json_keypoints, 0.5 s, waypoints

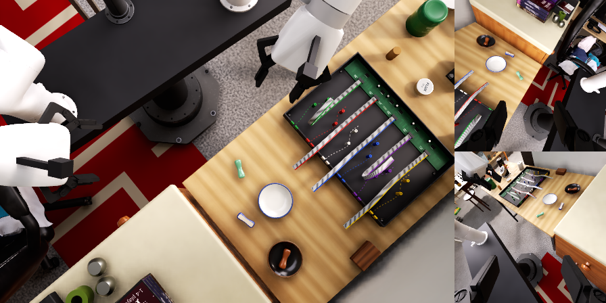R 337 -208 290, 33 67 -67, 70 -65 -30, 89. L 422 157 244, 24 -69 -68, -80 -54 27, 70. Camera 537 -49 928, -9 7 -99, 57 82 0
{"right": {"points": [297.1, -287.8, 370.1, 298.6, -172.4, 306.3, 375.2, -242.8, 273.9]}, "left": {"points": [392.8, 240.4, 325.6, 385.9, 133.0, 256.0, 457.5, 181.9, 231.7]}}

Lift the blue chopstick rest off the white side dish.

{"right": {"points": [344.7, -274.8, 351.0, 353.4, -147.9, 316.6, 401.9, -216.7, 247.5]}, "left": {"points": [526.2, 118.8, 233.5, 512.3, 21.6, 151.1, 593.1, 59.9, 141.5]}}
